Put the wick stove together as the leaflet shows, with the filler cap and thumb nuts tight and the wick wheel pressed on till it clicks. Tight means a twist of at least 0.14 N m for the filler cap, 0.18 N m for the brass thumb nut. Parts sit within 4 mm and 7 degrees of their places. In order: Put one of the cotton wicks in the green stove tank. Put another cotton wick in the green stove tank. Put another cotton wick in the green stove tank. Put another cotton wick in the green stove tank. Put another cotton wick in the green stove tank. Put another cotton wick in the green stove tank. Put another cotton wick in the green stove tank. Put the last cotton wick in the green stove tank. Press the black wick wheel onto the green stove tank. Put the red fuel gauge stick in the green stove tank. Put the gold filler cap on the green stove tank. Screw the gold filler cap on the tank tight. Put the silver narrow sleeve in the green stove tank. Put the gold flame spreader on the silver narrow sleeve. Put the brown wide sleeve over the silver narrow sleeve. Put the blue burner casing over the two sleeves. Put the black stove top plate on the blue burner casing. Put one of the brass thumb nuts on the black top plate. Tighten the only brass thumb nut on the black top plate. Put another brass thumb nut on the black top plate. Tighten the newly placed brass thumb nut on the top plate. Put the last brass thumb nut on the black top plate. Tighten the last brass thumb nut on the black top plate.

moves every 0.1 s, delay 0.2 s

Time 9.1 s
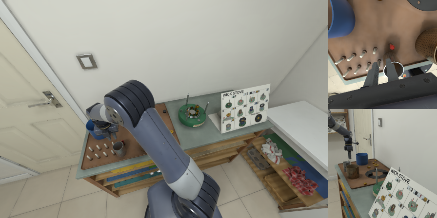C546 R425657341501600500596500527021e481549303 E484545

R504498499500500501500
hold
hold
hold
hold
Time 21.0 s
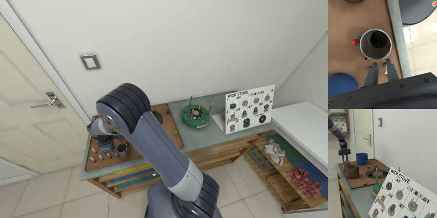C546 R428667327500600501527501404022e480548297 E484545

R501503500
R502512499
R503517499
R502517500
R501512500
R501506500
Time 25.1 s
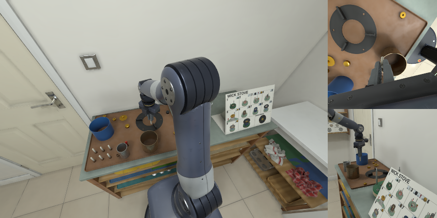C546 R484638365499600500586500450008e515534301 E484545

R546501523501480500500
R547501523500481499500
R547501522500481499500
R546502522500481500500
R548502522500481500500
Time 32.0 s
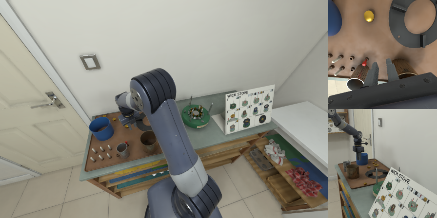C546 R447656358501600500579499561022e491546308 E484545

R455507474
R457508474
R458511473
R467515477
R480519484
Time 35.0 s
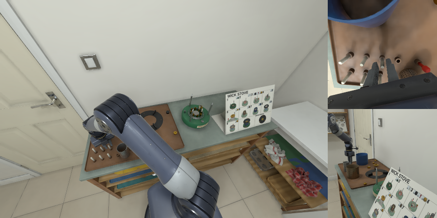C546 R414675338500600500579500561016e469562305 E484545

hold
hold
R502493500
R502482500
R508473504
R519471510
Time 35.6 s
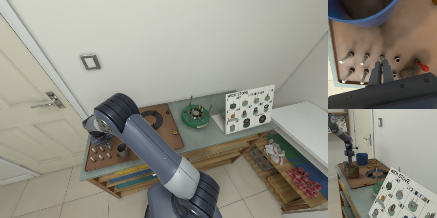C546 R414672338500600500579500561008e471560304 E484545

R532474515
R540479519
R544482522
R547485524
R548487524
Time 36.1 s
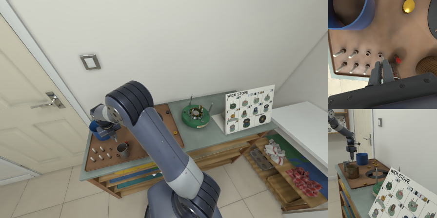C546 R430659347500600500579500561008e484549305 E484545

R547489524
R547490524
R548491524
R548492523
R547493523
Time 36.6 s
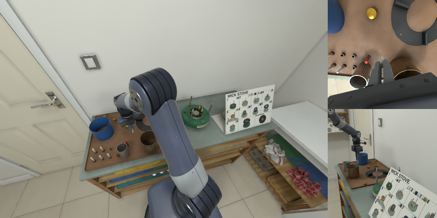C546 R456654361500600500579500561008e498543309 E484545

R547493524
R547493524
R548494524500500500500
R547494524
R547495524
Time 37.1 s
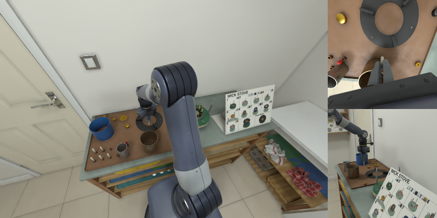C546 R481650374500600500579500561008e510541312 E484545

R547495523
R548496523
R546496524
R546496524
R548497524
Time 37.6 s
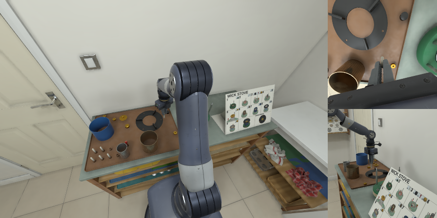C546 R504648386500600500579500561008e519542317 E484545

R547497523
R546498524
R546498524
R548499524
R547499523
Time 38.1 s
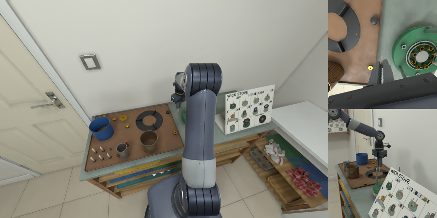C546 R532647401500600500579500562008e532548326 E484545

R547500523
R545503523500500500500
R545506523
R537509519
R526513513
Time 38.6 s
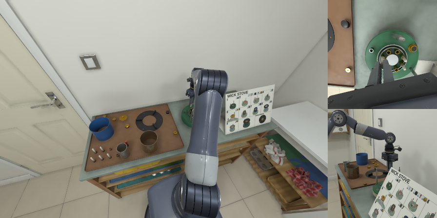C546 R557648414500600500579501562008e543559336 E484545

R513512506
R504506501
hold
hold
hold
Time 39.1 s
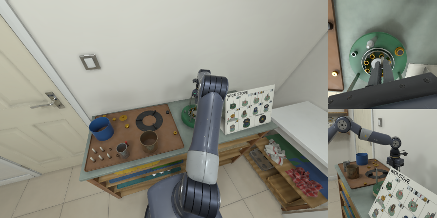C546 R565653418500600500579500562008e547565340 E484545

R500499499
hold
R499499499
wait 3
R500505498
R500511498
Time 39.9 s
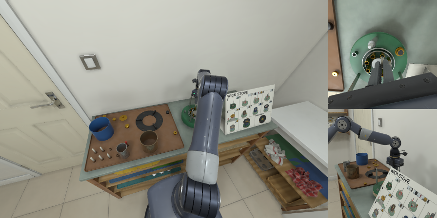C546 R564653418500600500579500562008e547565340 E484545

R500515499
R500515499
R499515499
R500512499
R500507499
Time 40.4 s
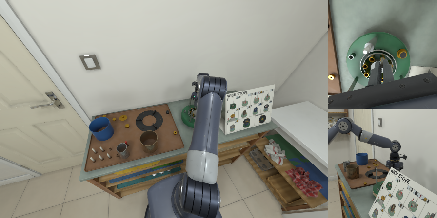C546 R564661418500600500579500561008e547568342 E484545

hold
hold
R500500499500500500514
hold
hold
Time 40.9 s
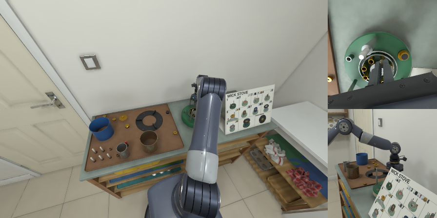C546 R564662418500600500579500562008e548568342 E484545

hold
R499493499
R498482499
R491477494500501500500
R478479485500504500500
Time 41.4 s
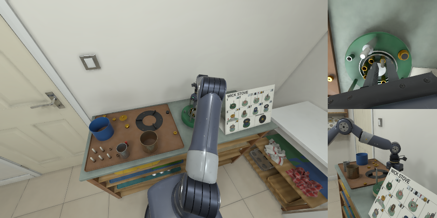C546 R564661418500600500579500562022e547568342 E484545

R466485477500506500500
R459489473500508500500
R456492471500509500500
R454494470500509500500
R455495471500510500500
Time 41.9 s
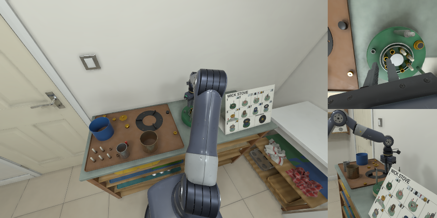C546 R546652406500600500586500552022e538553332 E484545

R455496471500510500500
R455497470500510500500
R454498470500511500500
R455499471500511501500
R455499471499511501500
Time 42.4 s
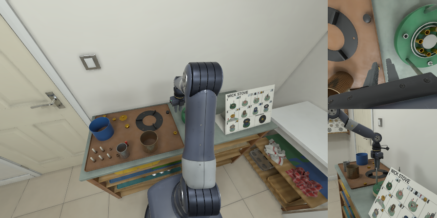C546 R524650392501600501593499536022e529545323 E484545

R455499471499511500500
R455499471500511500500
R455500471500512501500
R455500471500512501500
R455501471500512500500
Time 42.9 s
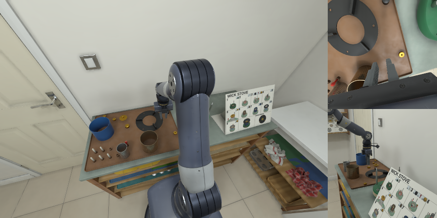C546 R496650375500600500599500513022e517539312 E484545

R455501471500512500500
R455501471500511501500
R456502471500511501500
R456502471500511501500
R455503472500511500500
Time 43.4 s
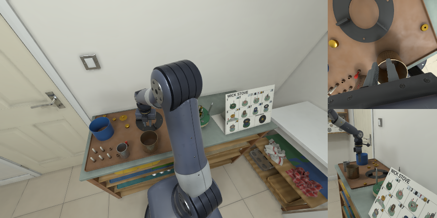C546 R471651359500600500600500491022e507538305 E484545

R456503473500511500500
R456504472500511501500
R455505471500511501500
R456506472500510501500
R456508472500510501500
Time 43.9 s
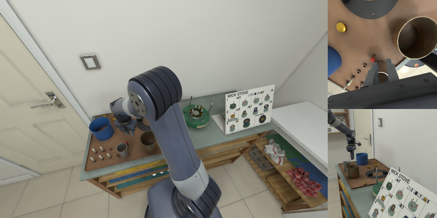C546 R446654343501600501596500470022e495540300 E484545

R456509472500510501500
R457512473500509500500
R460515474500508501500
R468519479500507501500
R481522488500504501500
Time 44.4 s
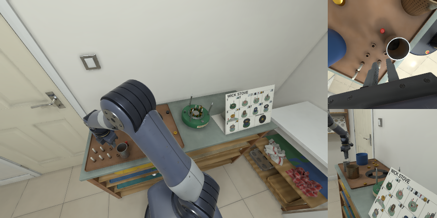C546 R422660328501600500589500454022e480548296 E484545

R491518495
R498509498
hold
hold
hold
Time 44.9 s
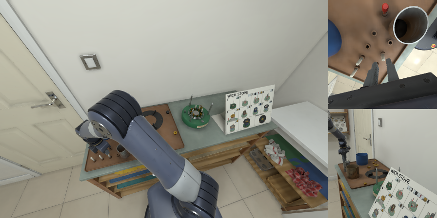C546 R417667325500600500587500451022e474552296 E484545

hold
hold
R502499500
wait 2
R501499500
hold
R501501500
R502508500
R502515500
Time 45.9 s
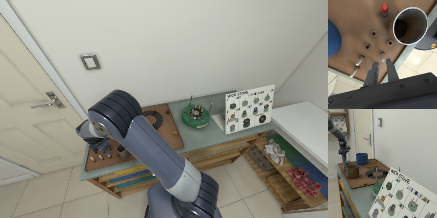C546 R417667325500600500587500451022e474552296 E484545

R502518499
R502516499
R501508500
R501502500
hold
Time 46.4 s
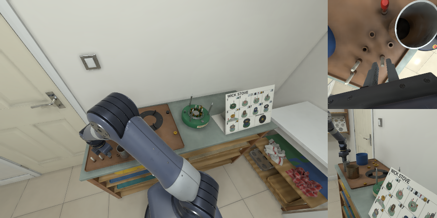C546 R418675325500600500587500451022e471556298 E484545

hold
R501499500500501500479
hold
hold
hold
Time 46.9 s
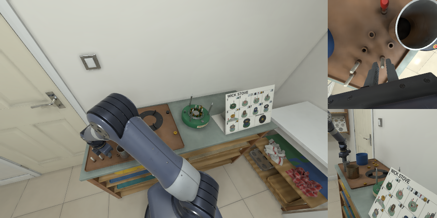C546 R418675325500600500587500450015e471556298 E484545

hold
hold
R501497500
R501487500
R503476503
R510472513
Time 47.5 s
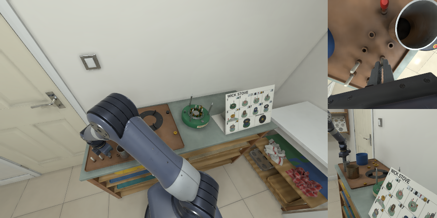C546 R418674325500600500587500450008e471556298 E484545

R519473525500499500500
R527478534
R533481539
R536485540
R538487538
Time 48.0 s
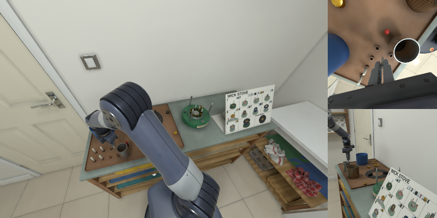C546 R426661337500600500587501451008e480549300 E484545

R540489537500499500500
R542490536
R543490535
R544491534
R545492533500499499500
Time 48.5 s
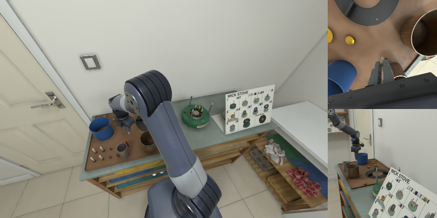C546 R447655358499600500588501452008e493545308 E484545

R545492531
R546493529
R548494528
R549494526500499500500
R550494525
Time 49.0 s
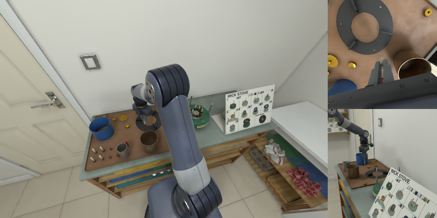C546 R474651377500600500588500453008e506544315 E484545

R551495523
R551495522
R551496520501499500500
R552496518
R552496516
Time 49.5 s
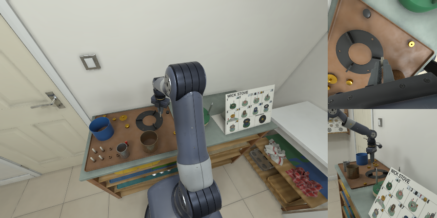C546 R499648389500600500589500454008e516544319 E484545

R554497515
R555497514500499500500
R554498512
R555499510
R555499508
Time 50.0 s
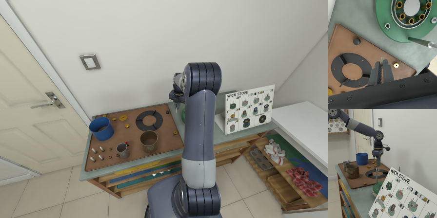C546 R528647397499600500589501455008e528545323 E484545

R555500505500499499500
R555502504
R554504502
R549506499
R538511498
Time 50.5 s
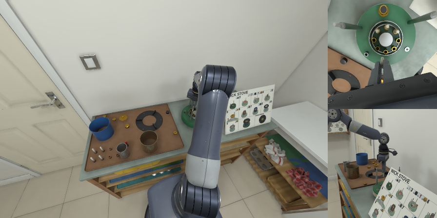C546 R557648401500600500590500456008e542549327 E484545

R524514498
R511509498
hold
R499500499
hold
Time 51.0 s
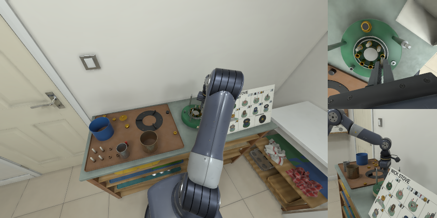C546 R572653401500600500590500456008e550554330 E484545

hold
R500499499
hold
R499499498
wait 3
R501505500
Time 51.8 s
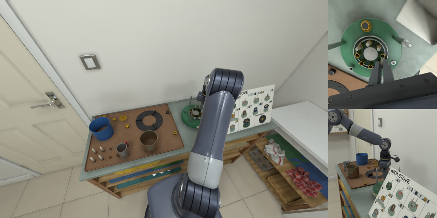C546 R572653401500600500590500456008e550553330 E484545

R501511500
R501515499
R500514499
R500514499
R500512499
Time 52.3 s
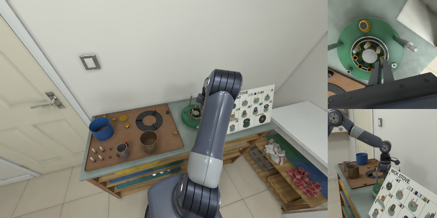C546 R572658401500600500590500456008e550555331 E484545

R500507499
hold
hold
R500499499500500500515
R500499499500500500513
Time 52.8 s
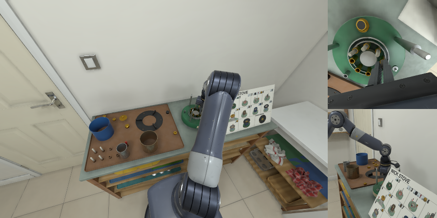C546 R572662401500600500590500456008e551557333 E484545

hold
hold
R499498499
R499488499
R496479500
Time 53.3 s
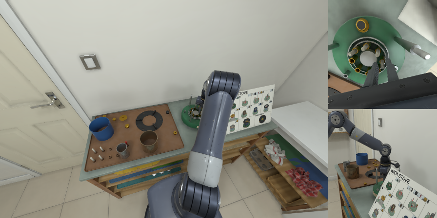C546 R572662401500600500590500456021e551557333 E484545

R484477501
R470482502
R457487500500501500500
R450492498
R447495495500501500500
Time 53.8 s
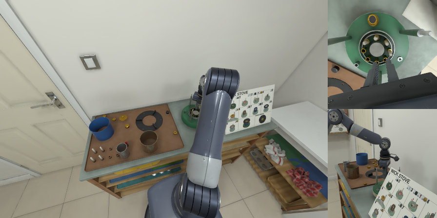C546 R560653401500600500590500456021e544552329 E484545

R448497492500502500500
R448498490
R449499488500501501500
R448500487500502501500
R450500485500502500500
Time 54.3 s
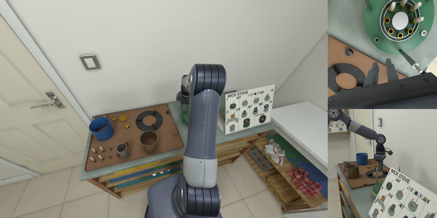C546 R534651398501600500589500453021e534548326 E484545

R450500484500502500500
R450500483
R451502482500501501500
R451502481500502501500
R452501481500502500500
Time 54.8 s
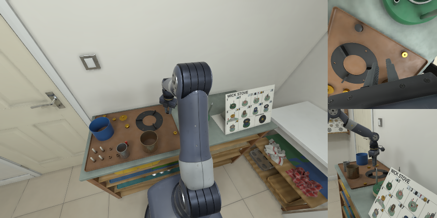C546 R506652390500600500587500451021e521545322 E484545

R452502480500502500500
R451503479
R453502479500502501500
R453502478500502501500
R454503478500502500500
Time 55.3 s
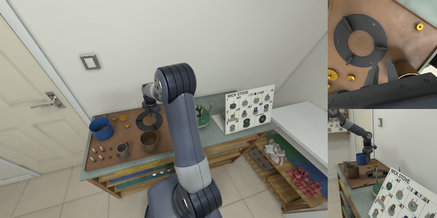C546 R479653379501600500585500448021e509544317 E484545

R453503476
R454503476500502501500
R454504475
R454504475500502501500
R455504474
